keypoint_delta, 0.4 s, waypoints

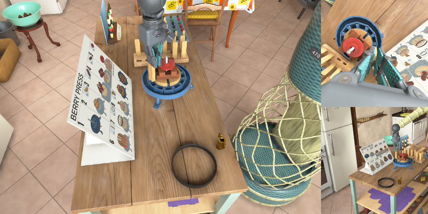R -32 512 651, 0 100 1, -80 0 -60, 8. Base. Camera 726, -1 77 64, 100 1 0

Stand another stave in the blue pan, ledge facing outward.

R501514501493501494506500504 B500500500
